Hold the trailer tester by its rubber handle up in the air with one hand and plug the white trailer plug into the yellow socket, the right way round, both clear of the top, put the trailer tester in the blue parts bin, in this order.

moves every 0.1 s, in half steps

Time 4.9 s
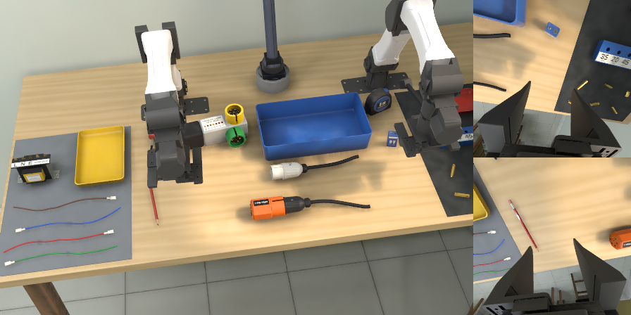C549 R448783492501600501599499513075 L594785510499600500599501512075

hold
R499498502 L484498505499506502500
R495494504497502498500 L459496511496514502500
R492492507495502496500 L423494522495528504500
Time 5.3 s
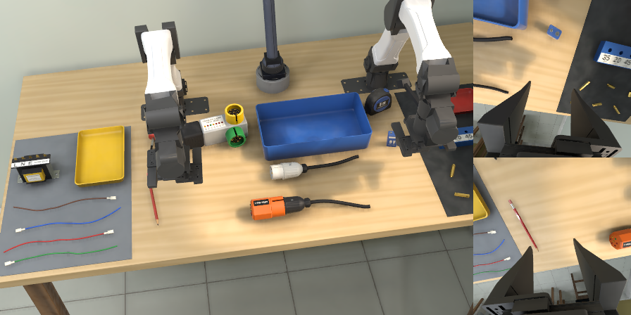C549 R448783492501600501599499512075 L591785511499600500600501508075

R488486513492502494500 L388488528491540506500
R484482515490502493500 L366484534487548508500
R482478514489504492500 L357480540486550509500
R486478512490504490500 L356482541486552509500
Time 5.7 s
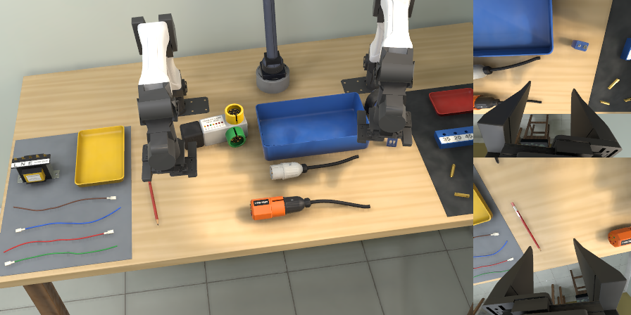C549 R445781494505600496599496511075 L568783516494600495598505481075

R486480512490504490500 L356484541487552508500
R488482513490502490500 L355484543487552508500
R488482513489502492500 L354480547488552509500
R486480512489502492500 L355480548488552509500
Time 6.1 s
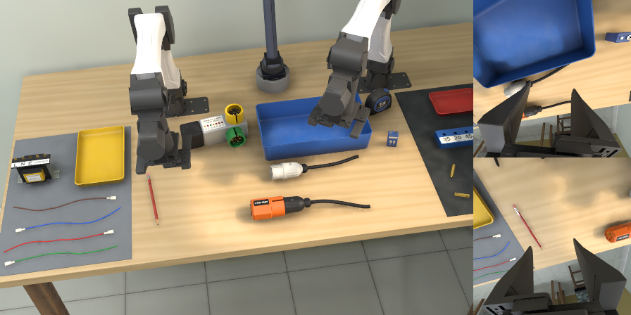C549 R443778496509599492599492509075 L544781523488599491588507453075

R486480512489504492500 L355476546487552510500
R484480511489504492500 L351476538484552511500
R484480511489502492500 L346484534487552510500
R484480511487502490500 L348498535490552507500
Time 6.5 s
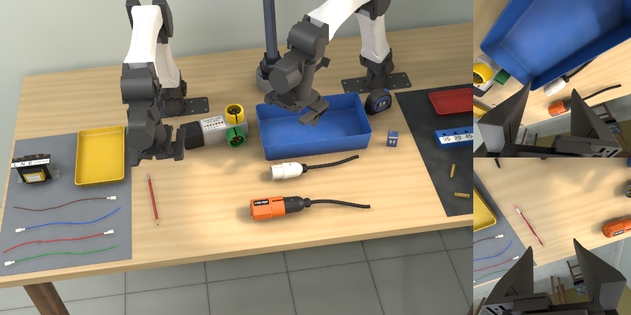C549 R441775498513598487599488508075 L520777530479597488570506429075

R484480511487502490500 L351506538490550507500
R486480512489504492500 L353508542490548507500
R486480512489504492500 L349506541490546507500
R487482510489502492500 L349514536490544507500
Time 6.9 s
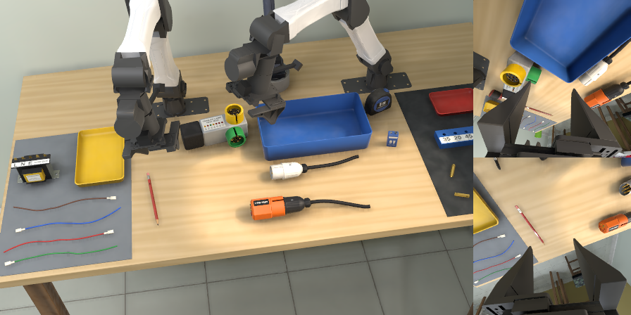C549 R438772500518597481598483507075 L495778536472595489548504412075

R484482511489502492500 L354530537491538506500
R486484509489502492500 L371546538493532502500
R488484509490502493500 L388554535496526499500
R490486507492502494500 L413550529496520499500
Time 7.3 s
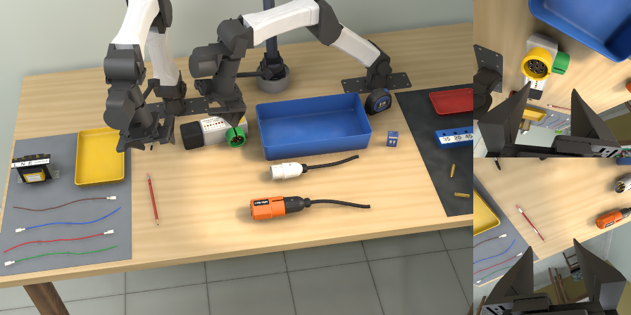C549 R436770502521595476598480506075 L473784542467594491531502405075

R491490506494502495500 L436540522497514498500
R494494505 L462528517
hold
R499496502497500498500 L494512505
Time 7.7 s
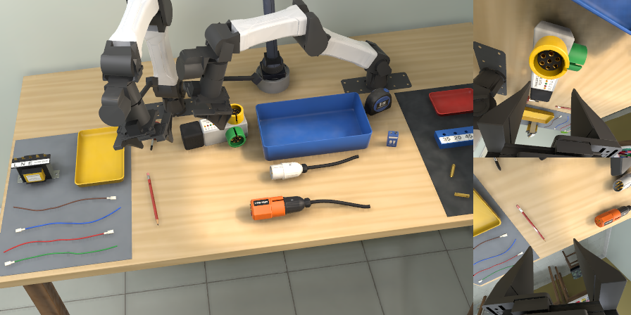C549 R435769502522594475597478506075 L466787544466594491527501404075

L499510502500502497500
hold
hold
L491514506499504502500
L483516509498506506500
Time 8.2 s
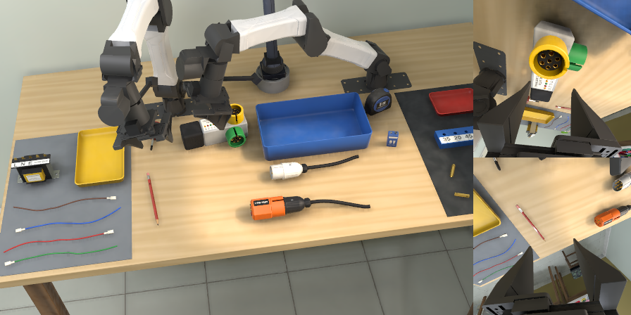C549 R435769502523594475597478506075 L466788544466593491527501404075

L478518516499508512500
L477510520499508514500
L481514515
L484526508498504509500
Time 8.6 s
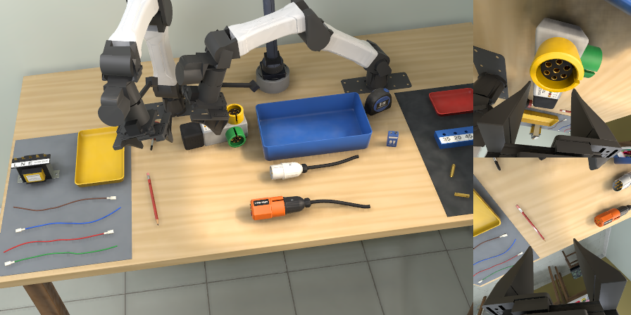C549 R435769502523594475597478506075 L463794546462592492524502403075

L490536503
L493532502
L493522502500502503500
L494510505500502503460
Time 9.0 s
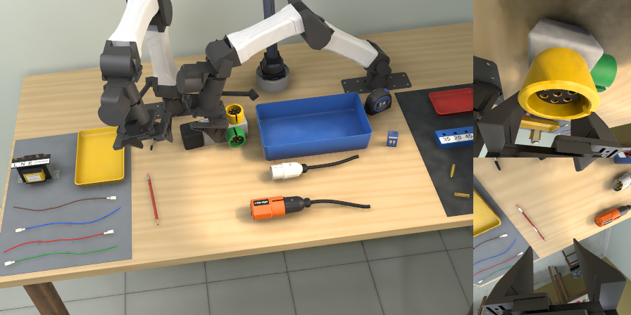C549 R435769502523594475597478506075 L462801546461592492524502403075

L494504505499502502460
L498504503500502500460
L500504503500500500460
L500502503500500500490
L500504503500500500490
L499504504500502500490
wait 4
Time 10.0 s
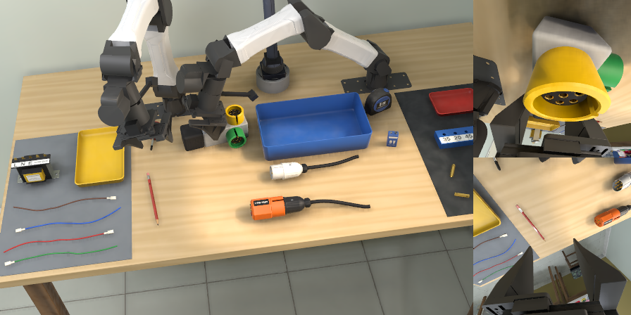C549 R435769502523594475597478506075 L461801546460592492523501403056

R507488508494494498500 L503478502
R513478512491490496500 L507450500499502502500
R521466521488484493500 L513406492490506503500
R531462529487480490500 L514366478477512510500
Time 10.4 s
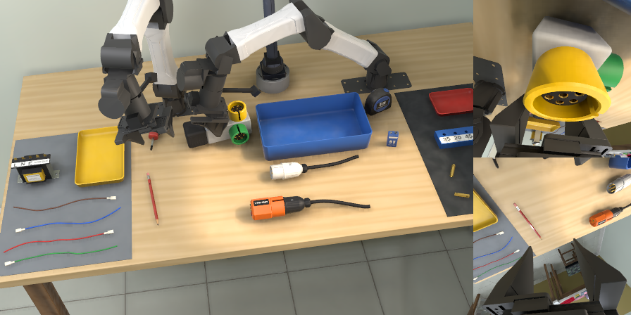C549 R437766504526592472596476512075 L464797546464593492522500402056

R536458532486478489500 L515348461461520518500
R540456533486476489500 L519348449446528524500
R540454533486474489500 L521364443439532527500
R541452536484474491500 L523384440435532526500
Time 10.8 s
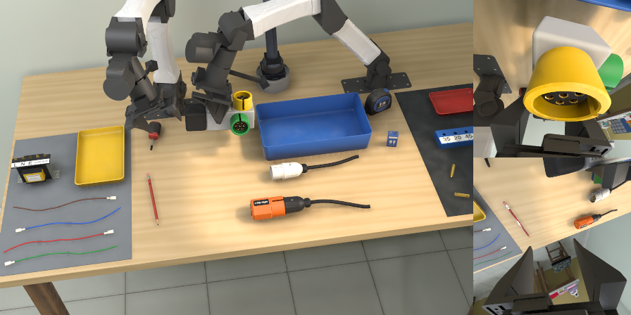C549 R443759509535588469592472527075 L468779539453585475507476403056

R537450533484474491500 L522402439435532526500
R537448531482474491500 L524412435433532525500
R537452531480474490500 L524414435433530525500
R540458533480474490500 L523412437432530526500
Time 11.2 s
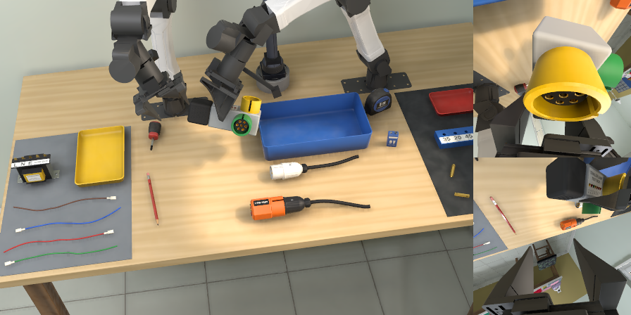C549 R449752513544583467586471542075 L472771530440570461492446416056

R543466535483474489500 L520412437431530528500
R548478536483474489500 L520412437430532530500
R549498537486476489500 L518418441429532531500
R549516537487476490500 L520422445429532531500
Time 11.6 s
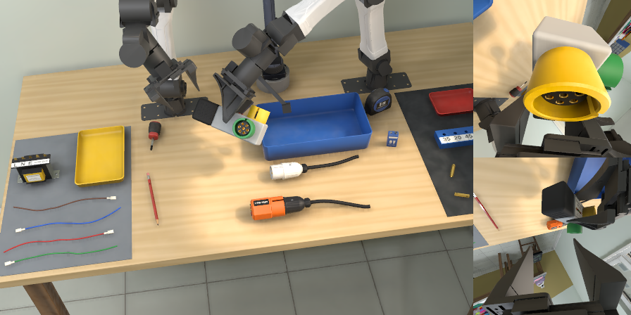C549 R456749519553577466578471555075 L477766521426549454484421441056

R547530533488478493500 L520426447429534531500
R544538528488482493500 L520428450429534531500
R540540523489484494500 L520426457431530531500
R537536521490488493500 L518422463437526530500
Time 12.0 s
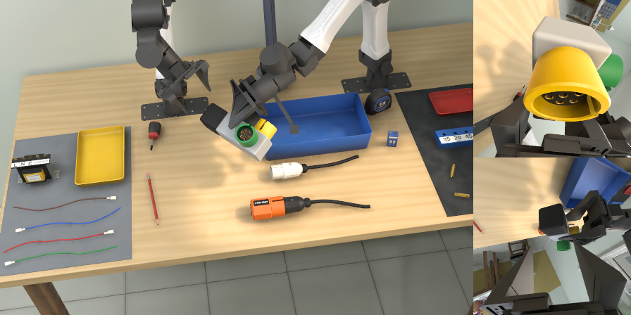C549 R463755523559574467571472564075 L481767514414529458483406471056

R529528517492490494500 L513420472447520527500
R522522514 L507424478455516526500
R514512508498494496500
R509506504
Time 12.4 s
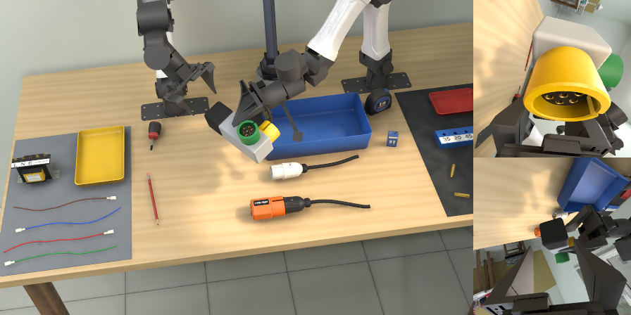C549 R466758525561572467569473567075 L483763511409517462488402487056

L498450493
hold
R507502500498498499500
R516504492496496499500
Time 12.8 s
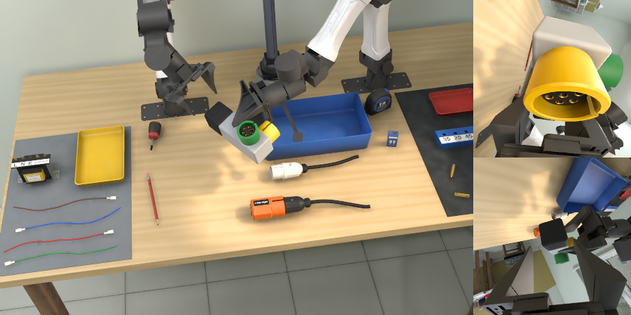C549 R466759525561572468568472568075 L483763511409517462488402487056

R526506485492494501500
R534508475489494504500
R536514472491494506500
R538532473
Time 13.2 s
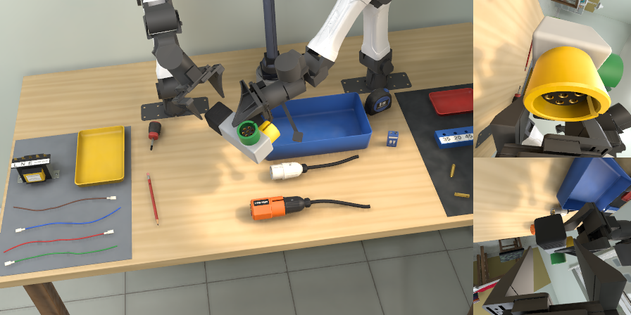C549 R472759522562571465566478572075 L483763511409517462488402487056

R539550479
R535556484
R531552486
R524540488
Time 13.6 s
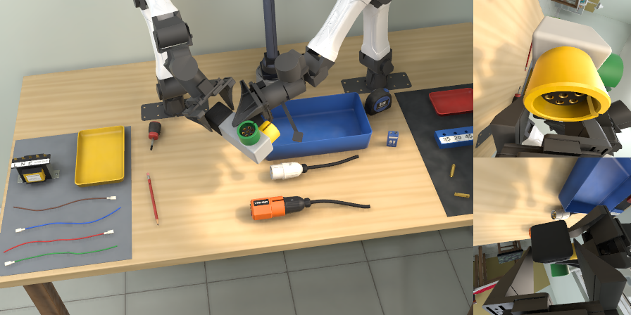C549 R477767519561571465566478572075 L483763511409517462488402487056

R517530491500500500460
R511520496502500501460
R504512498502500501460
R501510498502502501460
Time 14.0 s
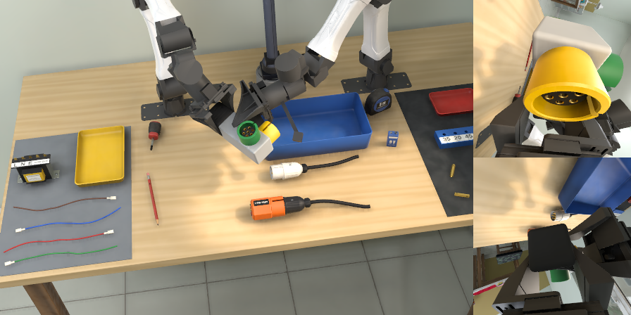C549 R479769518562571466565478572056 L483763511409517462488402487056

R500510497502502501490
R500510497500502503490
R500510497500502503490
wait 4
R507496490494500498500 L498474499490500507519
R511484486489500494500 L503496502499500502500
R512482484 L519496517500500500500
R511482483489498494500 L537492533503498500500
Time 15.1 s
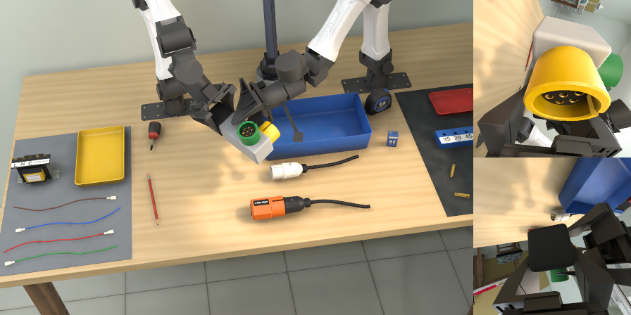C549 R479769518562571465566478572056 L483763512409517462487402486075

R497484480488498496500 L559486542514492495500
R483484477484496498500 L565486540527484491500
R462486474483494499500 L558492526542476484500
R445486470482492501500 L546504512552472482500
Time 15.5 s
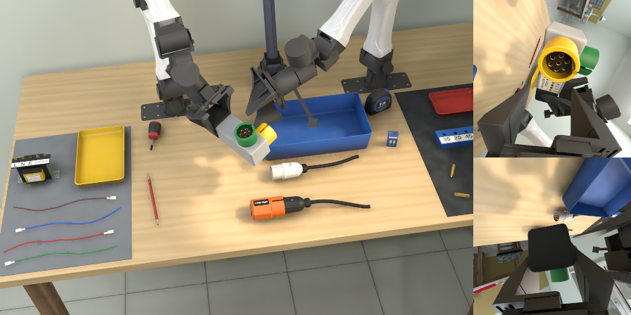C549 R475770517560571464566481573056 L492761518413525458485405473075

R436486472480490503500 L532506497556470480500
R435486473478490503500 L526496489553470483500
R437484470478490503500 L520490487551470483500
R437482467478490503500 L518496483552468482500
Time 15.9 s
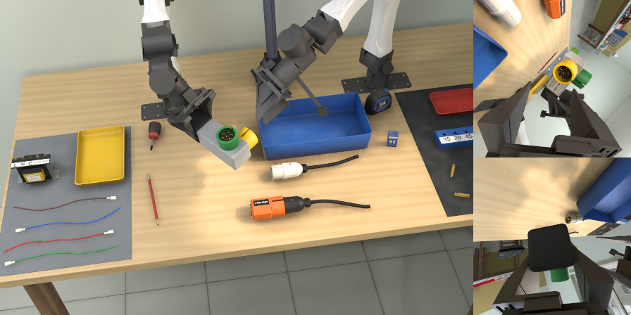C549 R462772514557573462564490576056 L498762517424549457482421442075

R434484468478488503500 L520510480556468480500
R434480468478488503500 L524518478556466480483
R440478467479490501500 L530526477554466478500
R450476467480492500500 L531530479554466478500
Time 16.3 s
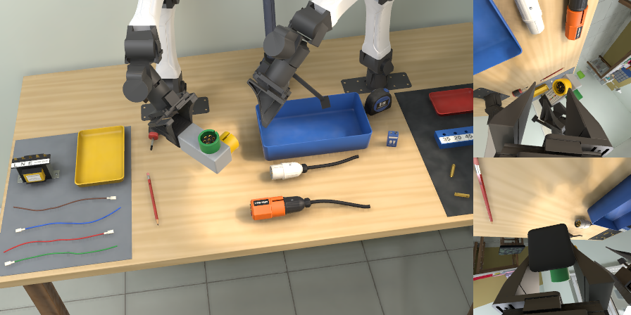C549 R449773512554575461561497580056 L501764514438570464487446417058

R463478469481492498500 L533540480554468478500
R477478475 L536552479556468480500
R491476478485494496500 L540574480556468480500
L544592478556468480500
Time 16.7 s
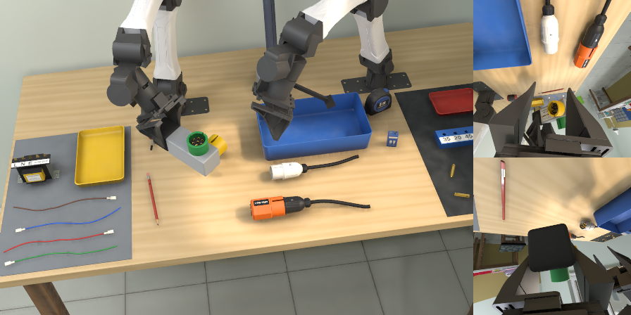C549 R443774510553575460559502581056 L506772511453585478499475403058

R506476482 L545598481552470482500
L539594482545474484500
L531576486534480488500
L522556487526486492500
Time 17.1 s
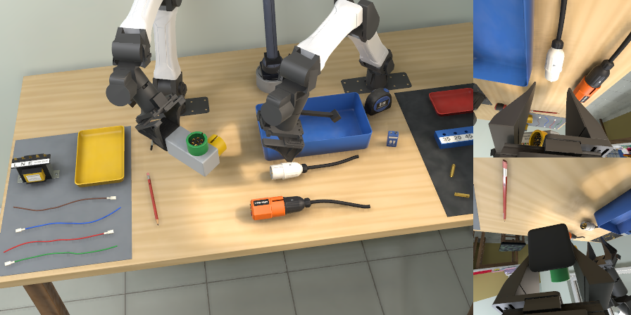C549 R443774510553575460559502581056 L513787508464593495512500401058

L513532492516490495500
L506518495
hold
hold
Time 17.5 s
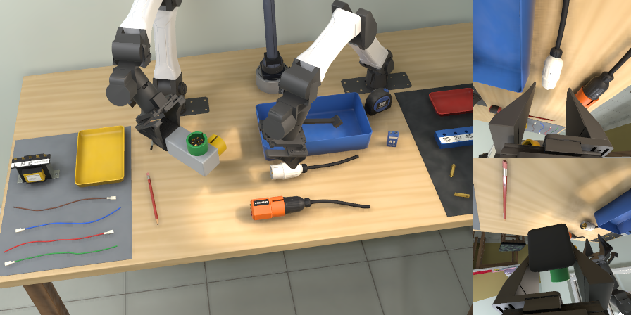C549 R443774510553575460559502581056 L514791507466594499516505401058

hold
L502526504506500499500
L501548508506500495500
L503570510509500492500
L504580511510500490500
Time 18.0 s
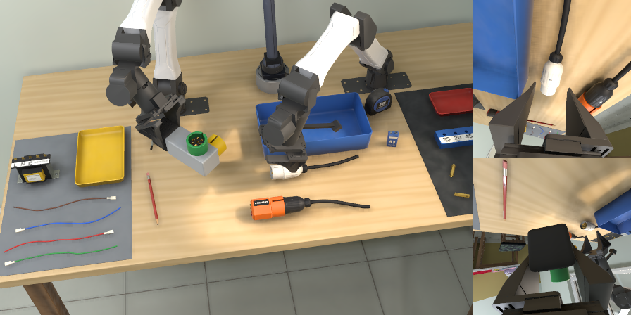C549 R443774510553575460559502581056 L514797508468595501515507401058

L503574510
L502562507
L502550504
L500542503
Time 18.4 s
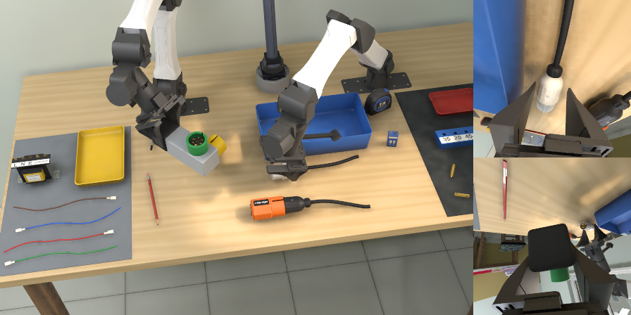C549 R443774510553575460559502581056 L514805508469595503515508402058

L502534504
L502528504501500498460
L502522504502500497460
L502518501501500498460
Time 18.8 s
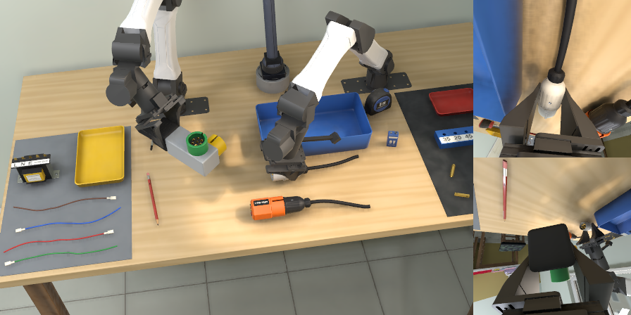C549 R443774510553575460559502581056 L514807508469595503515508402041

L502516501501500498490
L500516503501500498490
L502516501502500497490
hold
hold
L502516501
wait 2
L506490502501500498500
R512476484 L510460500500500500500
R526472479489494494500 L512416497
R545468474491492496500 L516372489496498505500
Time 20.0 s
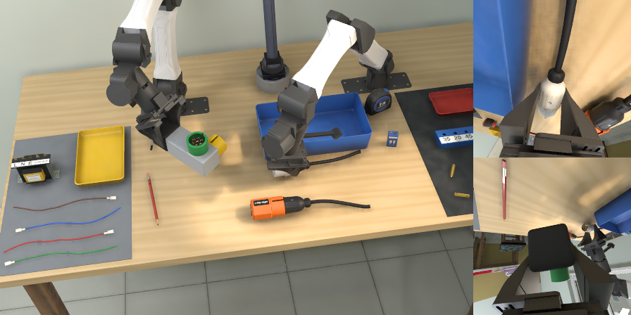C549 R444773510553575461558502581056 L516802509471595506515511402041

R570462468491488498500 L523344490496492509500
R592460465490486500500 L535340504497482508500
R606458463490484500500 L547370533502464504500
R612460465492484501500 L552410560508448503500
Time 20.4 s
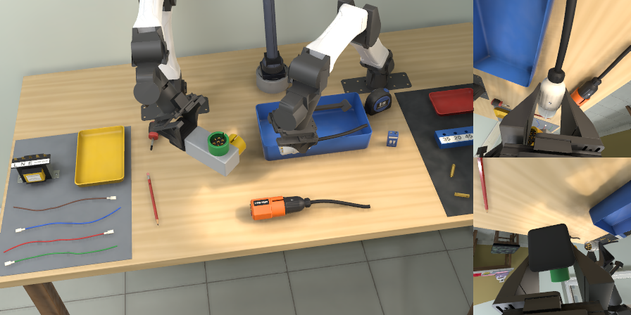C549 R457771507553578466553502585056 L522780511468595502528511405041

R615462471492486501500 L542448574510436503500
R615466477490488500500 L526474578512432504500
R614468486490488497500 L512486567511430506500
R613470490490488497500 L504490558511432506500
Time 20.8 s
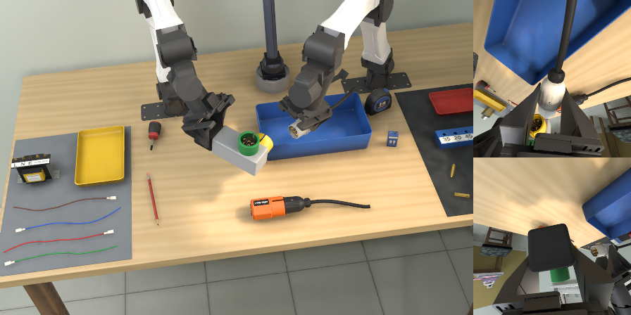C549 R474770507551581470547502588056 L526776523467594496562519424041

R606470493488490496500 L497490550508438506500
R597470491489490494500 L493488542506446505500
R580468488 L494488531504458505500
R565466484489494492500 L496488522502470504500
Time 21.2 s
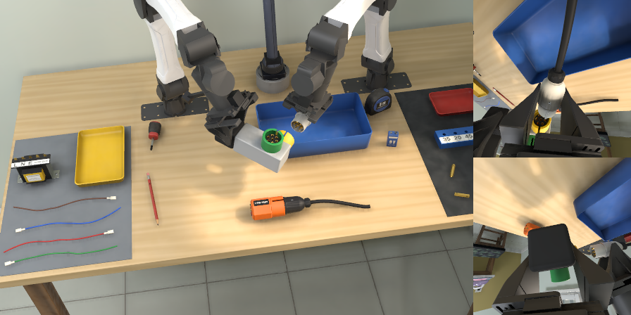C549 R486770508550582474544502590056 L525775529467594491581524447041

R548466483 L499490514500482503500
R535468481
hold
hold
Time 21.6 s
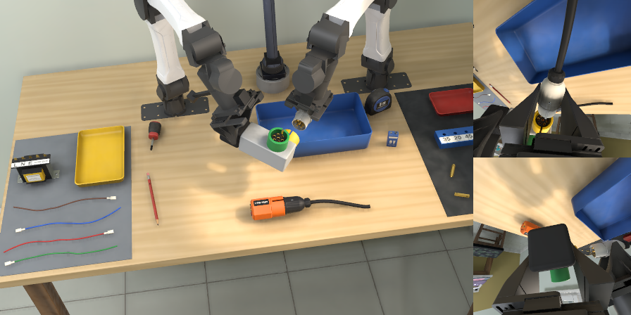C549 R488770509550583474543503590056 L526775531467594491584525451041

R534468485487490488500 L497490498498494506500
R544466491485484486500 L495490494501488508500
R551464496484478485500 L493488492502486511500
R552464497484478485500 L492488491500486510500
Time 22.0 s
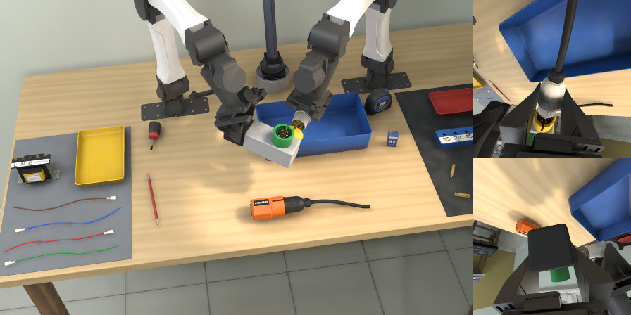C549 R491769510552582476536504593056 L525775530465593490586527456041

R546464492484482485500 L494488491500488507500
R541466489 L496488495500492507500
R534466485486492485500
hold
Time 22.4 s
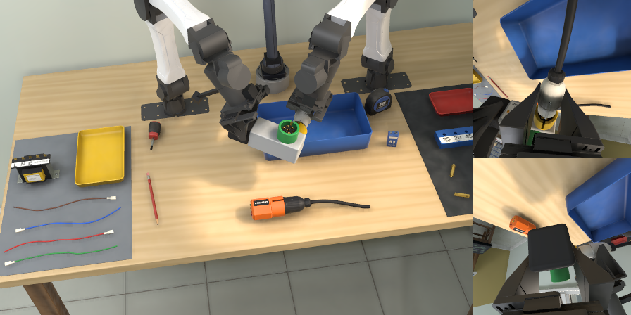C549 R494769511554581477532505595056 L525774529464593489587529460041

L496490499499498504500
hold
R528468483
L497490498
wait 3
R527470488488494489500 L499494504497502500500
R524472491489492492500 L501496508496504495500
R524474491 L501496506495502496500
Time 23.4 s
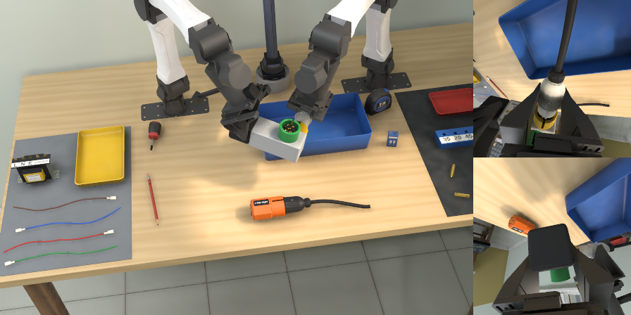C549 R494769512554581478531505595056 L525775529466593488587527459041

R524472491 L496492502496498499500
R524472491488494489500 L494492501
R524472491 L495492496496496502500
R524472491488492489500 L500490493496494502500
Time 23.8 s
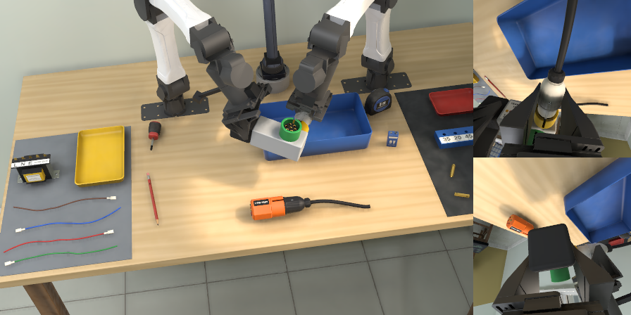C549 R495769512554581478529506595056 L525775529467593487588526460041

R528472496490490490500 L500490487496492502500
R533474510494486488500 L496488479492490504500
R540474523497480488500 L490486470488490506500
R539474525498480486500 L490486467487492508500
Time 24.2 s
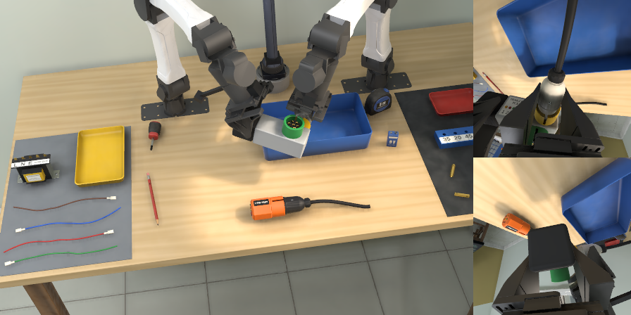C549 R497769514555581481526506596056 L525775528467593485589526464041

R531474516 L494486475
hold
L492486474488494506500
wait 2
R533482575523472483500 L474462418462498517500
R537486636549458479500 L454436362437496527500
R540486691567444478500 L436404313417484540500
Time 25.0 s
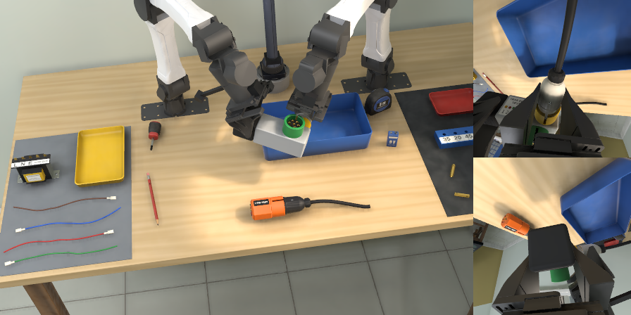C549 R497769515556581482525504597056 L525775527467593484589525463041

R543484734578428476500 L422372272402470553500
R545484748573410477500 L418364264399468557500
R543486754570398478500 L419362266398476555500
R536478761582406474500 L422356265388496548500
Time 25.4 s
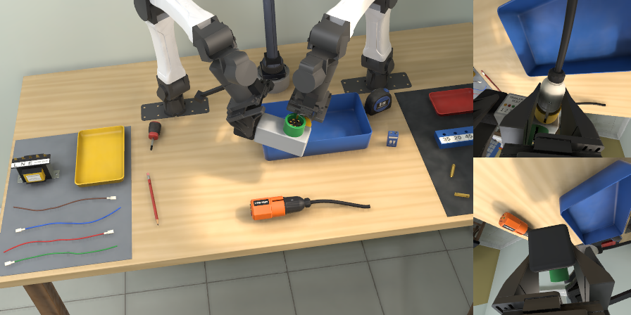C549 R499769517557581485519505598057 L525775526467593483591526466041

R528472767603426473500 L426350260376512544500
R524466769618444474500 L423340251369510546500
R526464766622452472500 L422334242371496550500
R533470754605438474500 L417336246381472558500
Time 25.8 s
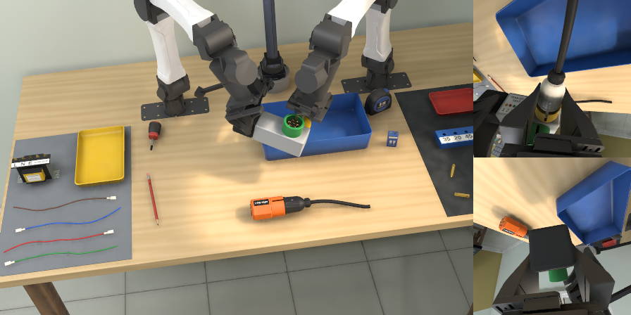C549 R498769519556582486526498596057 L525774525464592483586525456041

R542478745583418477500 L414342256397454563500
R546482741567400478500 L414352269401456561500
R546484743563392477500 L417358276402468556500
R538480750581404473500 L420356271390490549500
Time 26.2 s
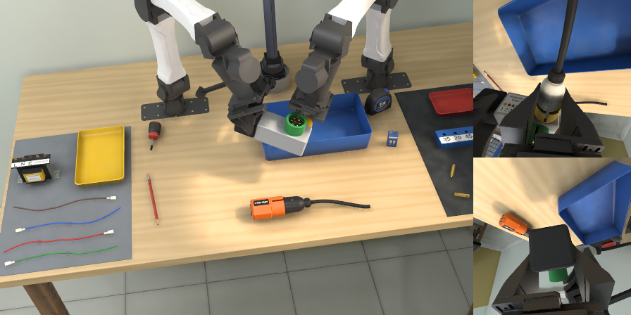C549 R499768517555582484520505598057 L525774526466593484590527465041

R530476759603422470500 L425350262375508546500
R526470763617442471500 L425340252369506546500
R527468762623450470500 L424334244370494552500
R536474753606438473500 L420336248382472559500
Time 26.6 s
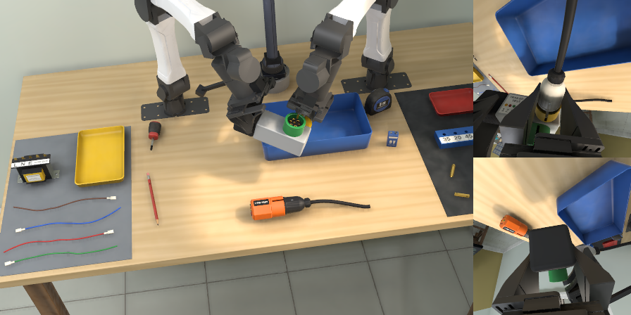C549 R498768518555582486526499597057 L526774524464592483586526456041

R543480744584418476500 L417344259397454563500
R547484742570400478500 L419352273404454560500
R549486743564390476500 L421360280404466557500
R542480753581404473500 L423356274390488552500
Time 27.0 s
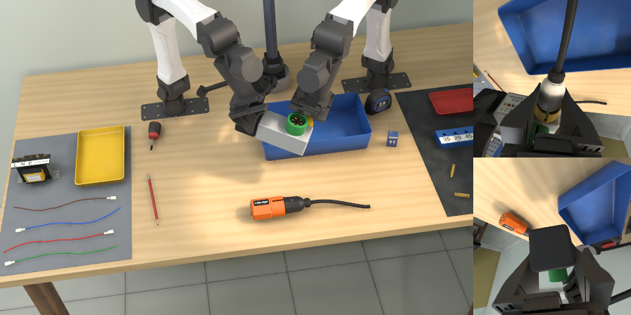C549 R500767517554583485520505598057 L526774526466593484590527465041

R531474760602424472500 L425348262377508547500
R529470763617442471500 L425338252370508549500
R528466760622450472500 L424330244369494554500
R533472751605438474500 L418334247380472559500
